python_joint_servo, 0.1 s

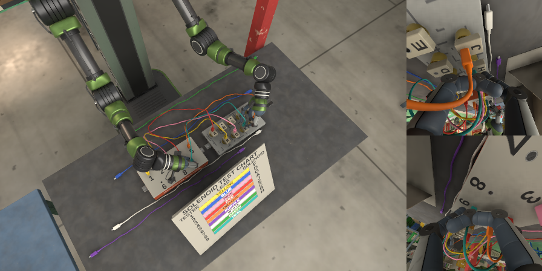R joints 2 39 66 53 -69 146, 750 -96 891, 2 51 -86, -79 -52 -33, 0, tips 0 -22 145, 12 -21 98, -12 11 141. L joints 11 38 71 45 -71 157, 748 213 901, 7 -47 -88, 93 -30 23, 1, tips 0 19 145, 12 22 98, -12 -18 147. Torso joints 538. Base. Camera 1035 -245 1979, -30 23 -93, 58 81 1
right.servo_j([0.043, 0.682, 1.144, 0.930, -1.198, 2.544])
right.gripper.move(0.000)
right.move_thumb(0.000, -0.022, 0.145)
right.move_index(0.012, -0.021, 0.098)
right.move_middle(-0.012, 0.011, 0.141)
left.servo_j([0.198, 0.661, 1.245, 0.784, -1.242, 2.744])
left.gripper.move(0.001)
left.move_thumb(0.000, 0.019, 0.145)
left.move_index(0.012, 0.022, 0.098)
left.move_middle(-0.012, -0.018, 0.147)
torso.move(0.538)
base.move(0.000, 0.000, 0.000)

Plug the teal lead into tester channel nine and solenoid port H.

right.servo_j([0.043, 0.681, 1.146, 0.929, -1.198, 2.544])
right.gripper.move(0.007)
right.move_thumb(0.000, -0.023, 0.146)
right.move_middle(-0.012, 0.020, 0.144)
left.servo_j([0.198, 0.660, 1.247, 0.784, -1.242, 2.745])
left.gripper.move(0.000)
left.move_thumb(0.000, 0.020, 0.145)
left.move_index(0.012, 0.021, 0.097)
